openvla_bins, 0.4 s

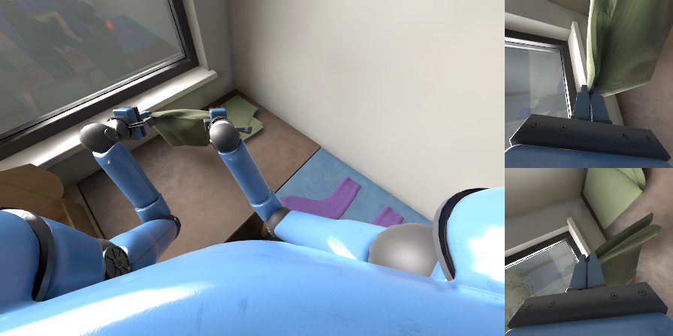R -135 -191 623, -29 -50 82, 0 85 52, 6. L -389 -194 623, 1 -52 85, -1 85 52, 8. Base. Camera 734, 0 -50 -87

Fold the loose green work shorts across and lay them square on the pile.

128 126 122 131 131 133 15 128 121 126 130 132 132 15 128 128 128
